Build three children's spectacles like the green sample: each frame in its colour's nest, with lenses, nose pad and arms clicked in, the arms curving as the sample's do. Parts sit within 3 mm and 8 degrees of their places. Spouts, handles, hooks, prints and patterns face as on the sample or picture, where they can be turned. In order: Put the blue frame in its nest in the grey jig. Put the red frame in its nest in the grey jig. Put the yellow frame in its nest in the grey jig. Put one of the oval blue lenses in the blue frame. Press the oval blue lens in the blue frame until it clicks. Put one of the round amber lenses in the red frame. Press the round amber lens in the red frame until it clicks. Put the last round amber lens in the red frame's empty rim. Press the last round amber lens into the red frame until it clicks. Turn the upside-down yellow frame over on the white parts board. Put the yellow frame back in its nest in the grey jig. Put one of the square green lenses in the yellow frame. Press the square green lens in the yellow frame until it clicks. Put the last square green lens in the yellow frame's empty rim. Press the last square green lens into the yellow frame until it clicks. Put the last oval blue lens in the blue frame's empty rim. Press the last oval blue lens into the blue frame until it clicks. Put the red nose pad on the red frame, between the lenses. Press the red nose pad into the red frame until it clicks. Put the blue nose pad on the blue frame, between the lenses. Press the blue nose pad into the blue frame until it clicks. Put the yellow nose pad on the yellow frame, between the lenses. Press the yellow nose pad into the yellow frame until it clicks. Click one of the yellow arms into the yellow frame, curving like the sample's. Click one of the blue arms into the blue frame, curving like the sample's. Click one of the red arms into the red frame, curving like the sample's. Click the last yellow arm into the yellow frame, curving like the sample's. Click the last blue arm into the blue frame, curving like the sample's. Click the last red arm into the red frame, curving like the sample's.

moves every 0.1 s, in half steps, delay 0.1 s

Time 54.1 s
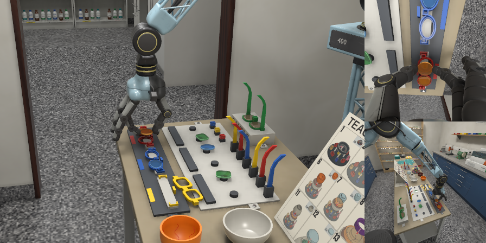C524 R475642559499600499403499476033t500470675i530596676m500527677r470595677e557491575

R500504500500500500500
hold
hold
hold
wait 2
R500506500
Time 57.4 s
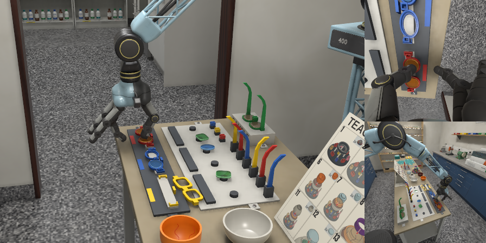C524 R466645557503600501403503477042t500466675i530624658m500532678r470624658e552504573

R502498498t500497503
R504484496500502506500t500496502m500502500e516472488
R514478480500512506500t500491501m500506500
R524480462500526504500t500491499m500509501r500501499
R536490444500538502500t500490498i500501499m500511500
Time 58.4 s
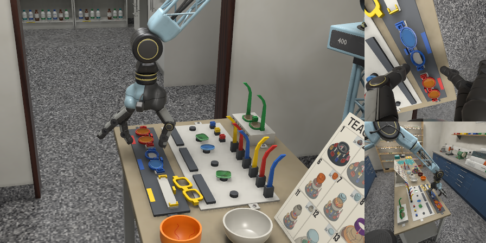C524 R478641538499600500402499521078t500448676i530625657m500550678r470625657e563495556

R546498424500552500500t500487500m500512500
R546498422500552500500t500487500m500512500
R548500424502550500500t500487500m500511500
R548500424502550500500t500489500m500510500
R548500424500552502500
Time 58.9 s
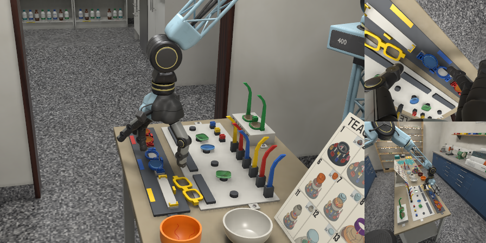C524 R491641516499600501426498567117t500429676i530625657m500569678r470625657e577495535

R546498424500552502500
R544498426500550500500
R542500428500546500500
R536502440502540500500
R528504454502530500500
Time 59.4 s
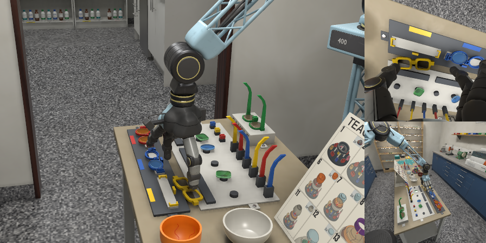C524 R503641497499600502463498593126t500424676i530625657m500574678r470625657e589497521

R516512472500518500500
R508522490500508500500
R502526500
R500524500
R500514500498500500500
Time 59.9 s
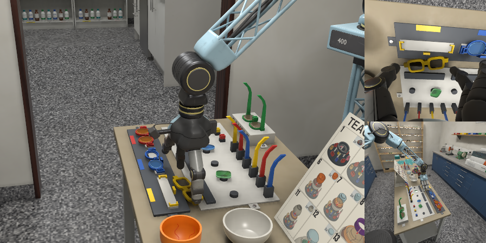C524 R506644492499600503475497597127t500424676i530625657m500574678r470625657e591501518

hold
hold
hold
hold
hold
hold
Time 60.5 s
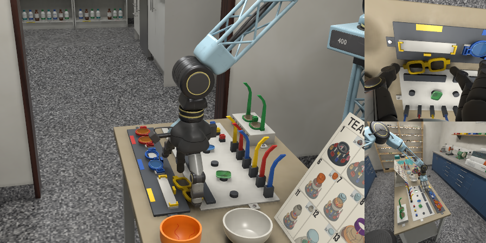C524 R506646492499600502475498597127t500424676i530625657m500574678r470625657e590502518

R500508500
R502516500500498500500
R502520500
R502516500
R500510500
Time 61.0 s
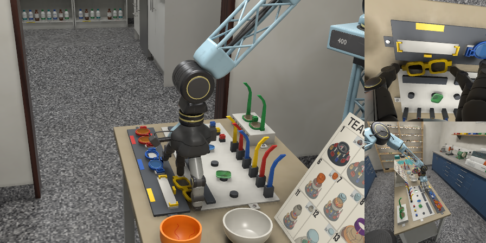C524 R507650492499600502474498596127t500424676i530625657m500574678r470625657e590504518

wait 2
Rt500502500m500499500
Rt500506500m500496500
hold
Rt500504500m500496500
Rm500496500
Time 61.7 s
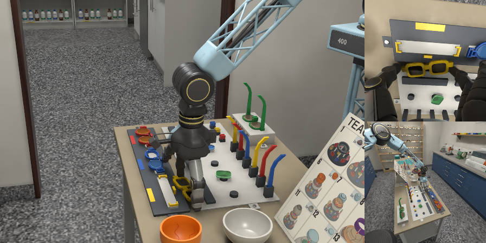C524 R507650492499600502474498596120t500428676i530625657m500571678r470625657e589504518

Rt500499500i500499501r500499501
Rt500501501i500493506m500494501r500495504
Rm500495501r500493506
Rt500505501i500492506m500494501r500493506
Ri500492506r500492506
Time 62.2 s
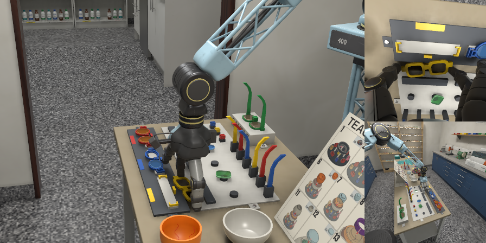C524 R507650492499600502474498596118t500427676i530619662m500569678r470620661e589504518

Rt500505500i500492506r500493506
R500498500i500492505
R500490500i500493504r500495503
R502482500i500495503r500499501
R506476502502502498500
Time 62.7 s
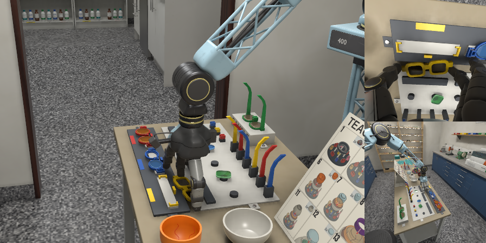C524 R507649491499600502474498596117t500428676i530608669m500569678r470612668e590504518

R514474504502508496500i500498501r500498501
R528476508502516494500r500501499
R542478512500522492500e520478494
R546486512500522490500r500499500
R538496508502518490500
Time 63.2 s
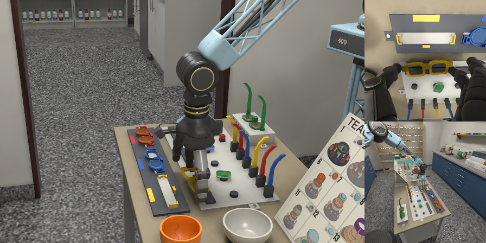C524 R514643493504600502486498599117t500428676i530605671m500569678r470612667e594497517

R522504506502512494500
R512510504500506496500r500496502
hold
hold
hold
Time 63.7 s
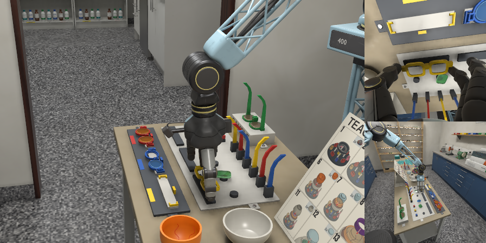C524 R518644494508600502493498600117t500428676i530605671m500569678r470606670e595497517

R500500500
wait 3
R500508500
R500516500500498500500
R502520500
R502516500
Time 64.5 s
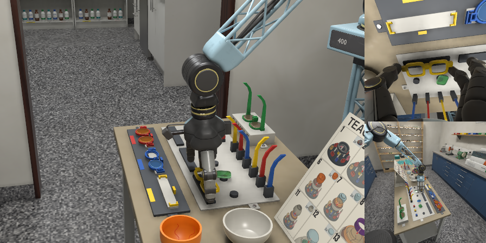C524 R518646494508600502492498600117t500428676i530605671m500569678r470606670e594499516

R502510502
R500506502t500503500m500496500
Rt500501500m500498500
Rt500499500m500501500
hold
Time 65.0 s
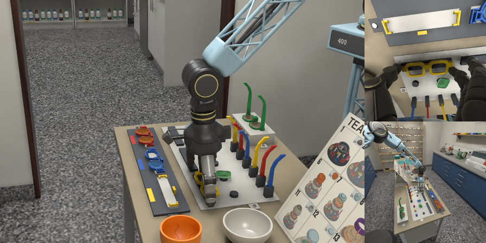C524 R518648494509600502492498600118t500428676i530605671m500570678r470606670e593500516

Rt500499500m500501500
Rt500499500m500501500
Rt500497500m500503500
Rt500494500i500506496m500505500r500506496
Ri500512493r500512492
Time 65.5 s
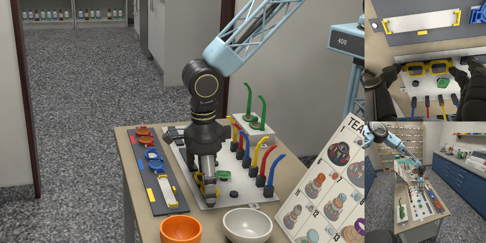C524 R518648494509600502492498600122t500426676i530605671m500572678r470606670e593500516

Ri500512492m500503500r500513491
Ri500511492r500511493
Ri500508493m500501500r500508494
Ri500507494r500506496
hold
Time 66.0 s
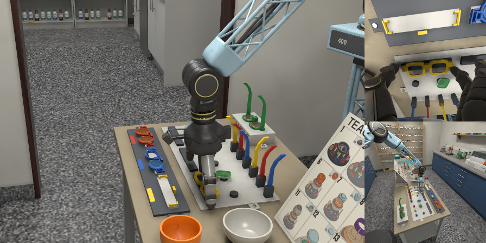C524 R518648494509600502492498600132t500421676i530621660m500576678r470622659e593500516

hold
hold
Rr500501499
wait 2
Rr500502498
hold
R500492500
R500486500
R500478500
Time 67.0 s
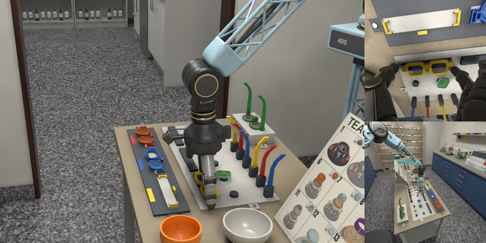C524 R518647494508600502492498600132t500421676i530624657m500576678r470623659e594499517

R500476500500496498500t500502500m500499500r500502498
R500478498500486500500t500505500m500496500
R500482496500474502500t500509500m500492500
R502488494500458502500t500511500m500490500
R504494494500446502500t500509500m500489500
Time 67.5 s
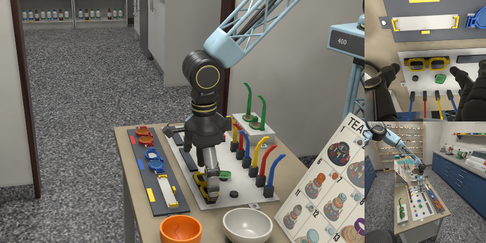C524 R518642494508600503482498598124t500425676i530624657m500573678r470622659e595496517

R502496494498440502500t500507500m500489500
R504496492498436502500t500505500m500489500
R502494492498434502500t500506500m500488500
R504496492496434502500t500507500m500488500
R504496494496436502500t500509500m500488500
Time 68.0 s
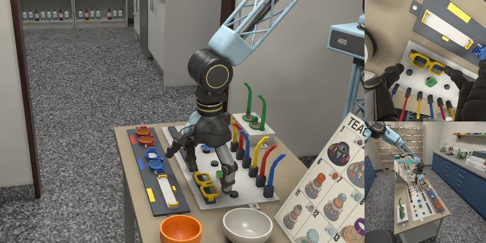C524 R519641492503600505429498571095t500436676i530624657m500554678r470622659e593491521

R502496494496436502500t500509500m500489500
R502494494496436502500t500509500m500489500
R502496494496436500500t500509500m500489500
R504496494496438500500t500509500m500495500
R504496494498440500500t500510500m500496500
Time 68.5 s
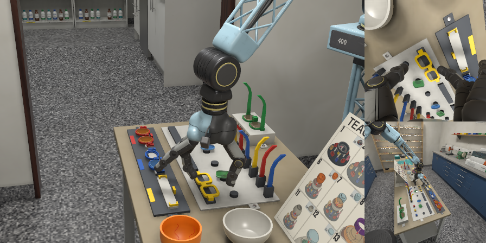C524 R519640490499600503403499524070t500446676i530624657m500539678r470622659e590487526

R502496494498448498500t500511500
R502498494498456498500t500511500
R500502498498468498500t500502500i500499501m500494499r500502498
R502508498498480500500t500501500i500501500m500499500r500503497
R502516498498490500500t500502500
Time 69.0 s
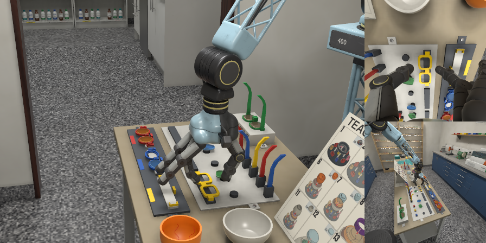C524 R520640489499600500402499478051t500459676i530624657m500534678r470622660e586486532

R500524502m500499500r500503497
R498524502t500505499i500495504m500495499r500500499
R498518500t500502500i500499500m500501500r500503497
R500508500t500502500i500501499r500505496
Rr500505496
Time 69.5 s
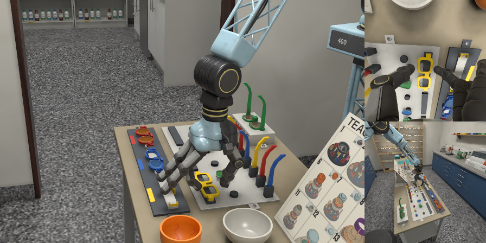C524 R520645488499600500403499476046t500462676i530622659m500531678r470619662e584489532

Rr500505496
hold
hold
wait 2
R500508500
R500518500500500498500
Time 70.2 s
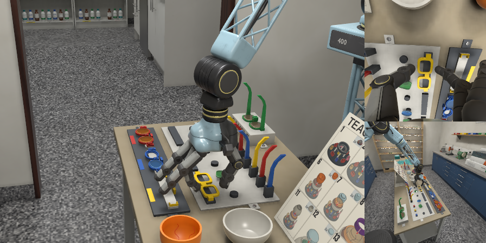C524 R520645488499600500403499476048t500463676i530625656m500535678r470624657e584489532

R500522500
R500518500
R500510498
hold
hold
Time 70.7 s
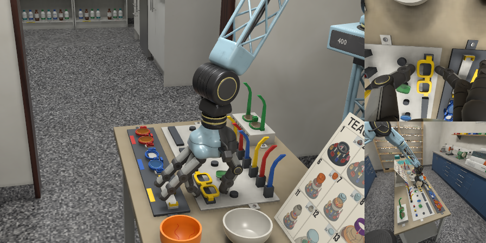C524 R520649488500600500403500476048t500463676i530625656m500534678r470625657e582492531

Rt500502500m500499500
Rt500505500m500495500
hold
Rt500505500
Rt500501500m500499500
Rt500503499i500496504m500495499r500497502
Rt500503499i500493506m500494499r500494505
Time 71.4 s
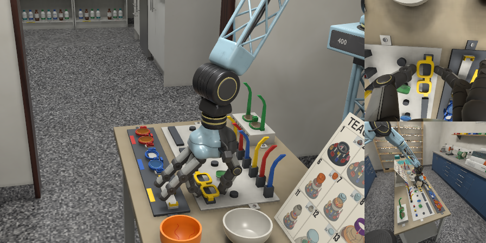C524 R520649488500600500403500476041t500467676i530625657m500531678r470624657e582492531

Rt500504499i500493506m500493499r500493506
Ri500493506r500492506
Ri500493506r500492506
Rt500504499r500492505
R500498502t500505499i500498501m500492498r500493505
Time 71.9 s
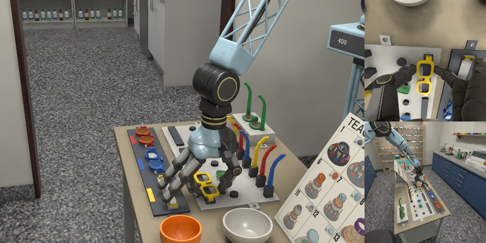C524 R520649488500600500403500476039t500467676i530615665m500530678r470614666e582492531

R500488502t500510498i500499500m500486496r500493504
R500474500t500514496i500497502m500480493r500492505
R500456496492500498500i500492505m500480493r500492504
R502446492482500496500t500514496i500492505m500479493r500492505
R502446492474500494500i500492505r500492504
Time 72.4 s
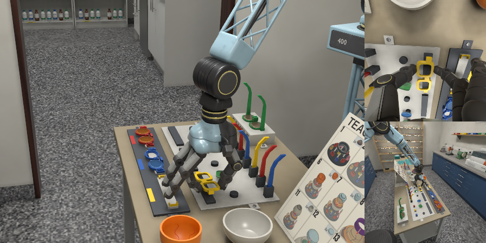C524 R520643487501600496403500476037t500468676i530609669m500529678r470602672e582485537

R504450488470500492500i500492504
R504452486468500490500i500493504
R502452486466500490500
R502454488464500490500i500495502r500499501e456482598
R502458488462500490500e458492594
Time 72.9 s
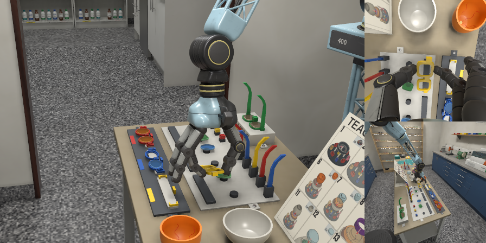C524 R521630484507595470403500476037t500468676i530599675m500529678r470596676e572477559

R504472486458500490500e452508596
R502486488456500488500i500498501r500499500e442528598
R502498488454500488500e436546600
R500502488454502488500e434562600
R502504488454502488500e432580608
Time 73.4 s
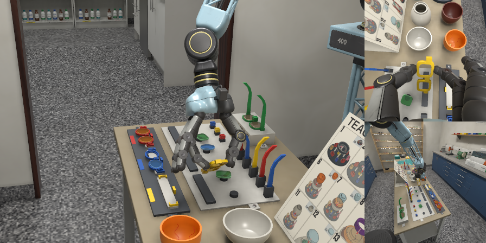C524 R522624479515578439403499476037t500468676i530595676m500529678r470594676e559484582

R502504488454500488500e432596614
R502504490454500488500e438608612
R502504490458500490500e448610598
R502502492466502492500e464590572
R500502494478502494500e478562544
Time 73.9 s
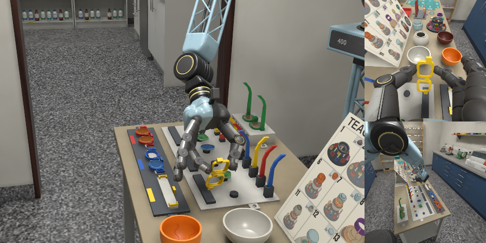C524 R523625476521552417403500476037t500468676i530595676m500529678r470595676e547503602

R500502496488500496500
hold
hold
hold
hold
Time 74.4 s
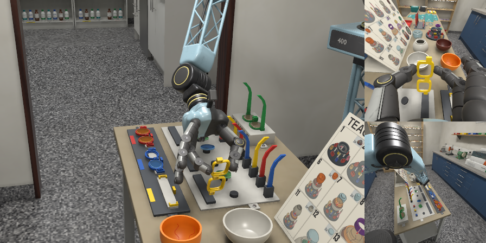C524 R523625475522542412403500476037t500468676i530595676m500529678r470595676e544512608

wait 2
R502508494
R504516488500502500500
R504524484
R502524488
R498520502
